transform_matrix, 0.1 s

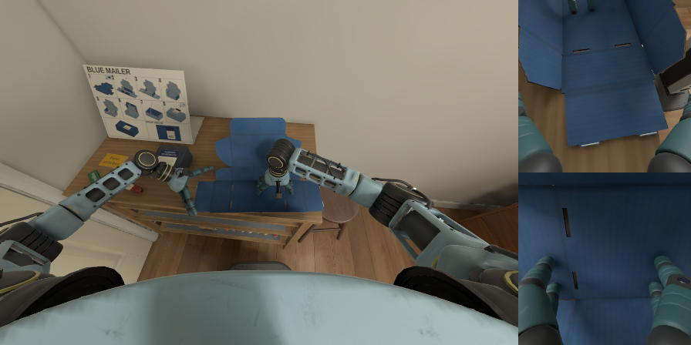R 427 -62 814, 1 0 -100, -1 100 0, 112, tips 19 -66 131, 19 66 131, -19 66 131, -19 -66 131. L 412 211 822, -10 -69 -72, -99 16 -2, 112, tips 18 94 113, 19 -94 113, -19 -95 113, -19 95 113. Base. Head 0 58. Camera 118 1 1426, 53 0 -85, 0 -100 0
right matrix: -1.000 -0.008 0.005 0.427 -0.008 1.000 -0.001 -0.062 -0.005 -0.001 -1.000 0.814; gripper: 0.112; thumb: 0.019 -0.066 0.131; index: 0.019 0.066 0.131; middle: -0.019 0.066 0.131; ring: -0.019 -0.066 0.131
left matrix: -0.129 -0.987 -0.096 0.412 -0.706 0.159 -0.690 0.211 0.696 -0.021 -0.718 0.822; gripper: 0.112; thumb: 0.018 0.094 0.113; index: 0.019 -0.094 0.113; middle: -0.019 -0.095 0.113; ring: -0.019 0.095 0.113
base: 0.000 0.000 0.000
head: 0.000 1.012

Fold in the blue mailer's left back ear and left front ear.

right matrix: -1.000 -0.008 -0.002 0.425 -0.008 1.000 0.001 -0.062 0.002 0.001 -1.000 0.799; gripper: 0.101; thumb: 0.019 -0.056 0.134; index: 0.019 0.057 0.135; middle: -0.019 0.058 0.134; ring: -0.019 -0.057 0.134
left matrix: -0.096 -0.990 -0.102 0.415 -0.697 0.140 -0.703 0.208 0.710 0.004 -0.704 0.819; thumb: 0.018 0.095 0.112
